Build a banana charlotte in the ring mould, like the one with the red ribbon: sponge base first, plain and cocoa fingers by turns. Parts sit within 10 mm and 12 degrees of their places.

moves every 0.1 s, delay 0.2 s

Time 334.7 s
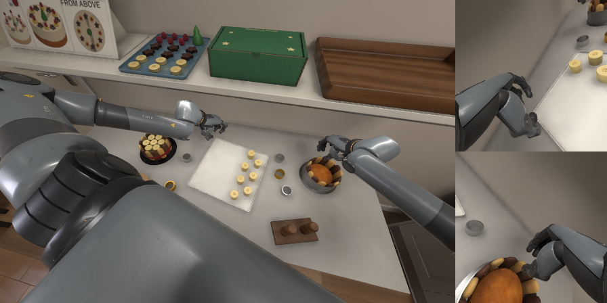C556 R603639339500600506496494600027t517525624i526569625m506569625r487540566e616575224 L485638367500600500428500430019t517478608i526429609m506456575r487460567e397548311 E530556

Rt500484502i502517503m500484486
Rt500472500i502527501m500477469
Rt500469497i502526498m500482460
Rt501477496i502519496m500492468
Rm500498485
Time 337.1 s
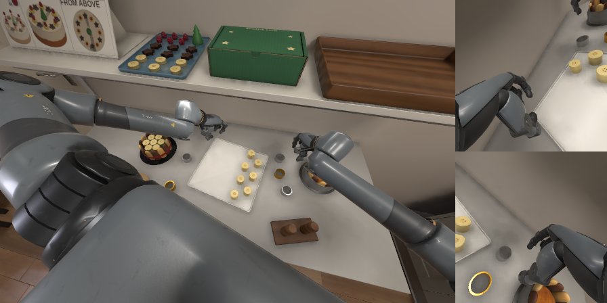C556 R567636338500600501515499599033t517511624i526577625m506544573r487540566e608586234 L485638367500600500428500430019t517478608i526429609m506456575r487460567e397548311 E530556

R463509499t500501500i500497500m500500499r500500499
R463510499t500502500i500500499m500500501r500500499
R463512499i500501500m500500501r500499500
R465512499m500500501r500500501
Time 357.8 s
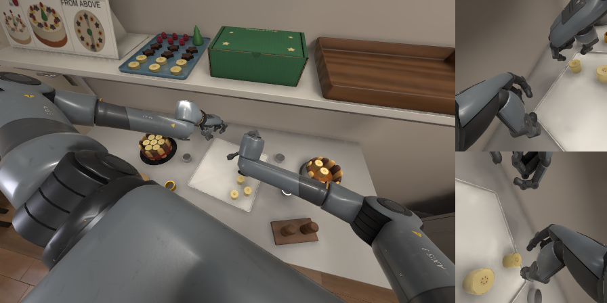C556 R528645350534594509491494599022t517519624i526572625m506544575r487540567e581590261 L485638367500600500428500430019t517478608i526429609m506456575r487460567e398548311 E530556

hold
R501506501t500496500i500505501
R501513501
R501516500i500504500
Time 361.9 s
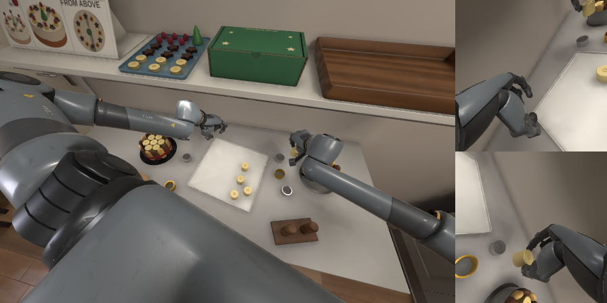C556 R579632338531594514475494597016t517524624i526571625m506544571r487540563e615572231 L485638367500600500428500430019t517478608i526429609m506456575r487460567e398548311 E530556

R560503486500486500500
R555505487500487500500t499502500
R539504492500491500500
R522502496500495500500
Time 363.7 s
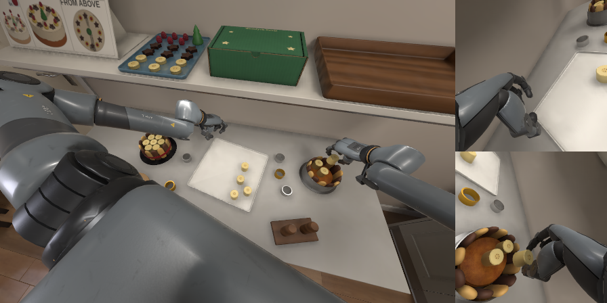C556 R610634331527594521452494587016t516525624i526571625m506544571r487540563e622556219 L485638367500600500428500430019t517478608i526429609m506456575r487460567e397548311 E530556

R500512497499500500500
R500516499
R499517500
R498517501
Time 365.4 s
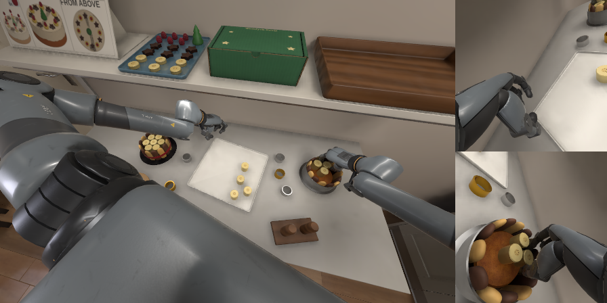C556 R610648330527594520452495587017t516524624i526571625m506544571r487540563e620565220 L485638367500600500428500430019t517478608i526429609m506456575r487460567e397548311 E530556

Rt500498500i500502500
hold
hold
Ri500501500
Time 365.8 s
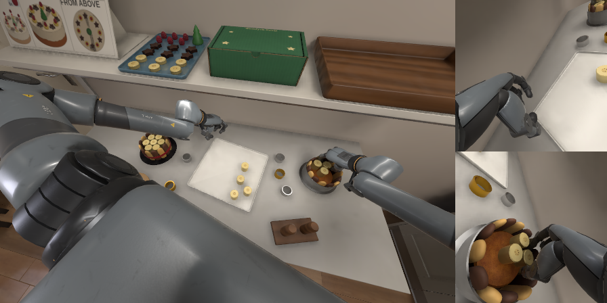C556 R610648330527594520452495587021t516521624i526574625m506544571r487540563e620565220 L485638367500600500428500430019t517478608i526429609m506456575r487460567e397548311 E530556

R500499500
R500496500
R500492500i500501500
R500484500t500497500m500500501r500500501
R499478500t501498500i500498500m500500502r500500502
R495482498499502500500m500500503r500500503
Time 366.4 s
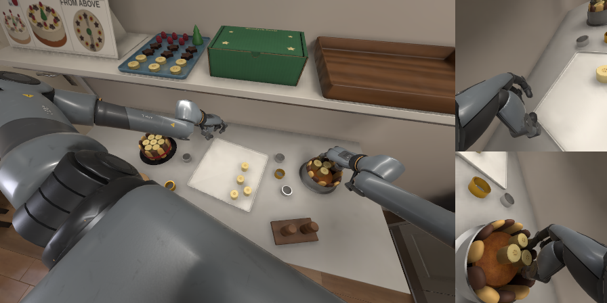C556 R610644330527594520452495587022t516521624i526575625m506544572r487540563e621562220 L485638367500600500428500430019t517478608i526429609m506456575r487460567e397548311 E530556

R488490496499506502500
R473494492497513504500e499510493
R459494488496520506500e497517495
R449493486497525508500
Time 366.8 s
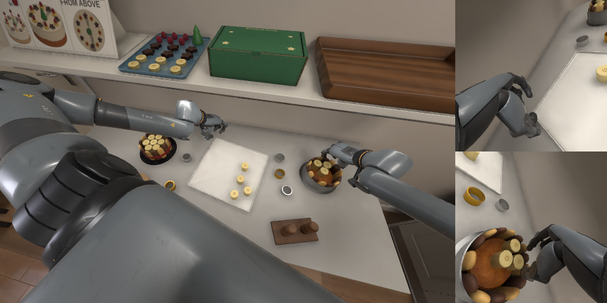C556 R603639328526595515461496592022t517519624i526573625m506544574r487540566e621562218 L485638367500600500428500430019t517478608i526429609m506456575r487460567e397548311 E530556

R445493484497528510500
R444496484498528510500
R443499483499528510500
R444502483500528510500e482534516
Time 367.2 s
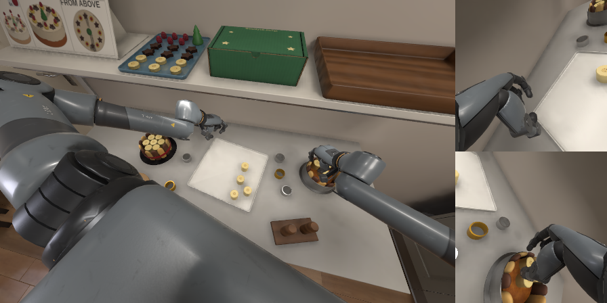C556 R580636321516599503500497600022t517519624i526572625m506544574r487540566e618574218 L485638367500600500428500430019t517478608i526429609m506456575r487460567e398548312 E530556

R443503482500527510500
R444506482500520507500
R443508482501513504500
R442511482500507502500e471529519
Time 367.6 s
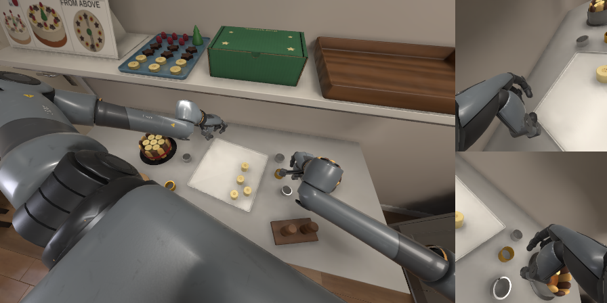C556 R558637315503600500535499594022t517519624i526573625m506544574r487540566e608590225 L485638367500600500428500430019t517478608i526429609m506456575r487460567e397548311 E530556

R443513482e470524520
R446514483500500500500e470522517
R451514484e470520514
R466510489
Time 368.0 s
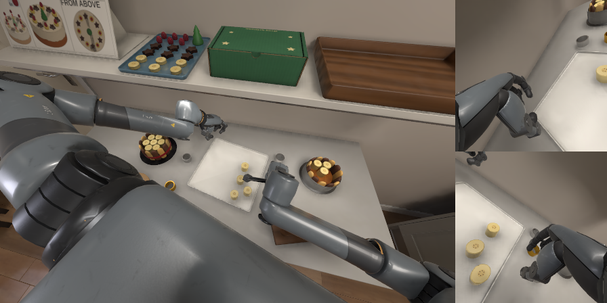C556 R530642306500600500543499590022t517519624i526573625m506544574r487540566e595601233 L485638367500600500428500430019t517478608i526429609m506456575r487460567e398548311 E530556

R482505494
R493502498
hold
hold
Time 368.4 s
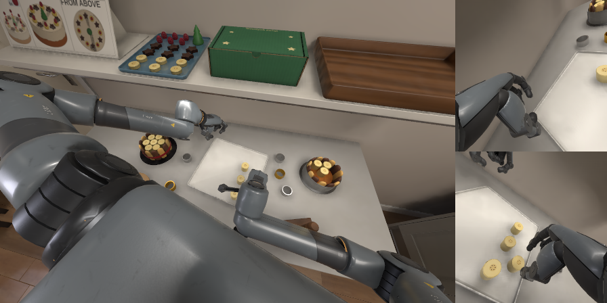C556 R520645303501600500543499590022t517519624i526572625m506544574r487540566e588605236 L485638367500600500428500430019t517478608i526429609m506456575r487460567e398548311 E530556

hold
hold
R500506500t500496499i501505500
R500513500
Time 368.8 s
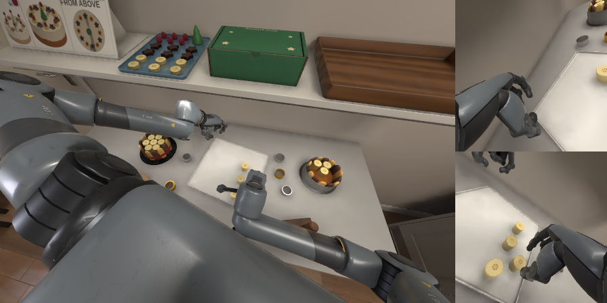C556 R520645303500600500543500590022t517519624i526573625m506544574r487540566e588605236 L485638367500600500428500430019t517478608i526429609m506456575r487460567e398548311 E530556

R500516499t500496500
R500516499
R500515500
R500513500
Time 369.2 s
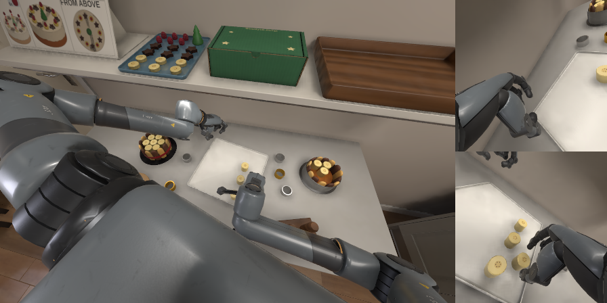C556 R520651303500600500543500590029t517515624i526577625m506544574r487540566e588606234 L485638367500600500428500430019t517478608i526429609m506456575r487460567e397548311 E530556

R500507500
Re502498502
hold
hold
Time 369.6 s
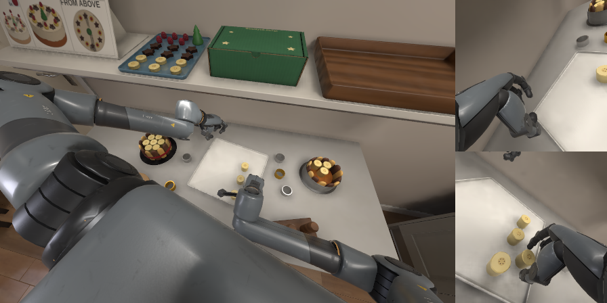C556 R520655303500600500543500590029t517515624i526577625m506544574r487540566e588606234 L485638367500600500428500430019t517478608i526429609m506456575r487460567e398548311 E530556

hold
Rt500506500i500496500
hold
Rt500506500i500496500
Rt500505500i500496500
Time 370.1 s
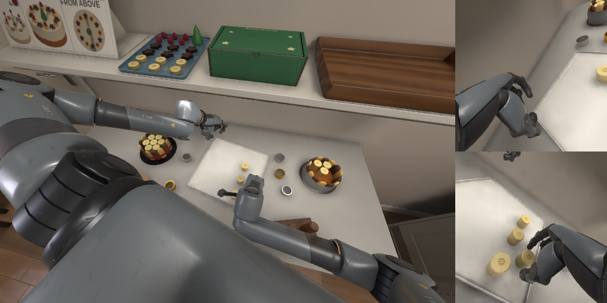C556 R520655303500600500543500590023t517519624i526574625m506544574r487540566e588606234 L485638367500600500428500430019t517478608i526429609m506456575r487460567e398548311 E530556

Rt500504500i500496500
Rt500504500i500496500
Rt500504500i500496500
Rt500502500i500499500
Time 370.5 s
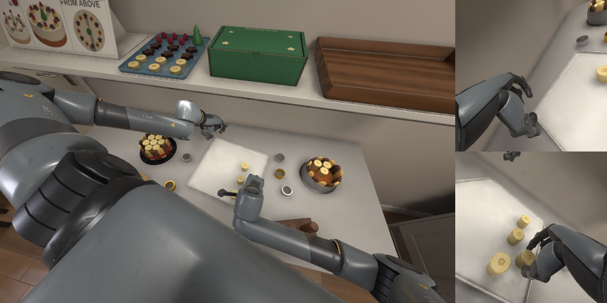C556 R520655303500600500543500590017t517523624i526571625m506544574r487540566e588606234 L485638367500600500428500430019t517478608i526429609m506456575r487460567e398548311 E530556

Rt500502499m500500498r500500498
hold
Rt501504499i500496499m500500497r500500498
hold
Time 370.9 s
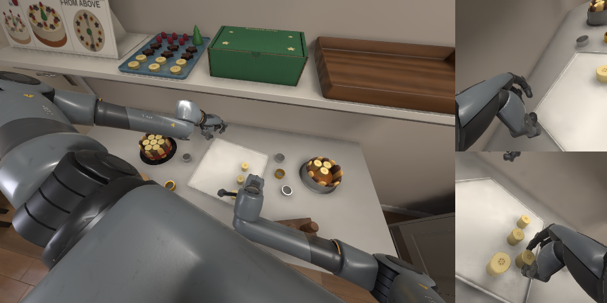C556 R520655303500600500543500590017t517524623i526571625m506544573r487540565e588606234 L485638367500600500428500430019t517478608i526429609m506456575r487460567e398548311 E530556

Rr500500499
Rt500503500
hold
R500498500
R500491500
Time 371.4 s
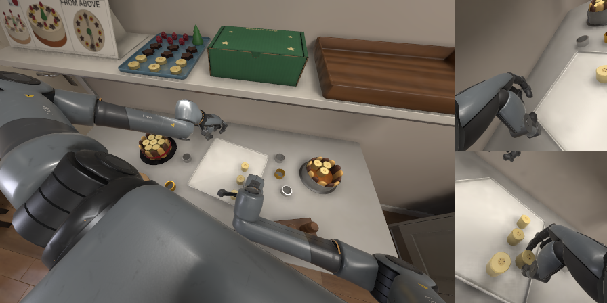C556 R520655303500600500543500590016t517524624i526570625m506544571r487540563e588606234 L485638367500600500428500430019t517478608i526429609m506456575r487460567e398548311 E530556

R500480500
R503474501
R506475503
R521479510e515489501
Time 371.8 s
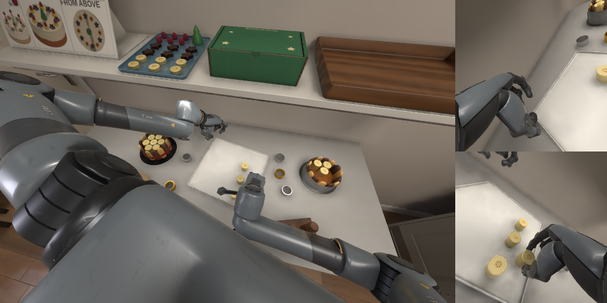C556 R521648303500600500543500590016t516524624i526570625m506544571r487540563e588606235 L485638367500600500428500430019t517478608i526429609m506456575r487460567e398548311 E530556

R543482520e527480495
R559484526e534475488
R568484528e534473485
R569485526e531472483
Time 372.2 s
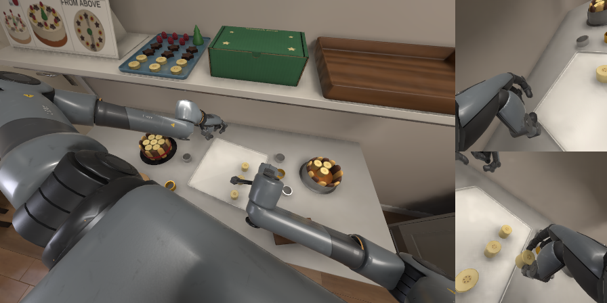C556 R541639312500600500543500590016t516524624i526570625m506544571r487540563e598598232 L485638367500600500428500430019t517478608i526429609m506456575r487460567e398548311 E530556

R567486523500501500500e527473482
R565489519500502500500e522475483
R563492514500502500500e518478483
R561494510501502500500e515480483
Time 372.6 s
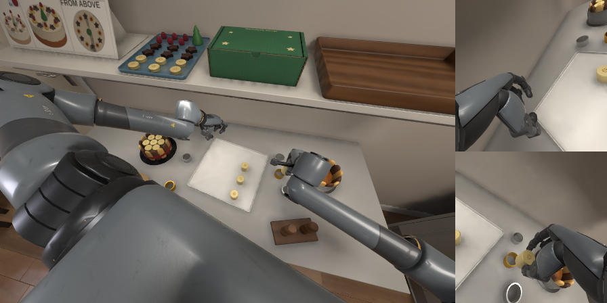C556 R566634321500600500544500590016t516524624i526570625m506544571r487540563e610587225 L485638367500600500428500430019t517478608i526429609m506456575r487460567e398548311 E530556

R558496507501503500500
R556498503
R553501498500502499500
R549503495500503499500
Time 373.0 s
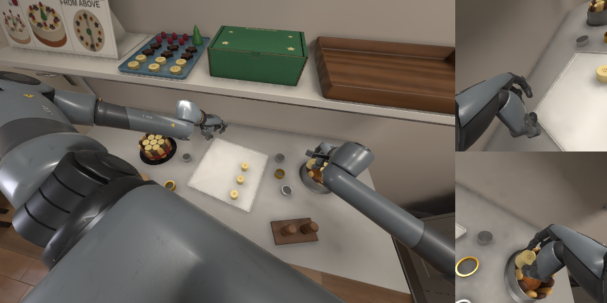C556 R595632324500600500547500588016t516524624i526570625m506544571r487540563e616579218 L485638367500600500428500430019t517478608i526429609m506456575r487460567e397548311 E530556

R545504492500503500500
R536505491500502500500e505489487
R522504493
R510501497
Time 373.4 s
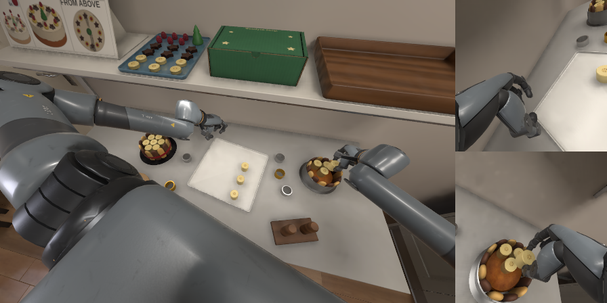C556 R611634321500600500550500587016t516524624i526570625m506544571r487540563e618574211 L485638367500600500428500430019t517478608i526429609m506456575r487460567e397548311 E530556

hold
R500500500
Rt502503500
hold
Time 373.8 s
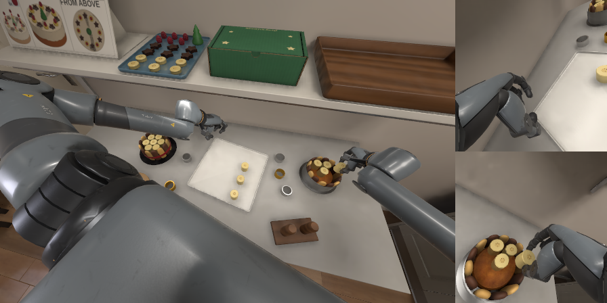C556 R614634320500600500550500587016t516524624i526570625m506544571r487540563e619573210 L485638367500600500428500430019t517478608i526429609m506456575r487460567e398548311 E530556

hold
R500503500
R499508500
R499514500499500501500
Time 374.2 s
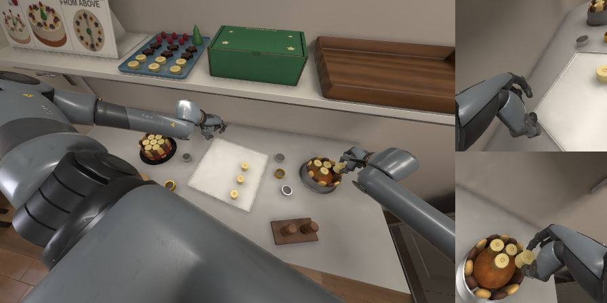C556 R614635320500600500550500587016t518524624i526570625m506544571r487540563e618573210 L485638367500600500428500430019t517478608i526429609m506456575r487460567e397548311 E530556

R500517500498500501500
R500518500
R499517501
R499515501
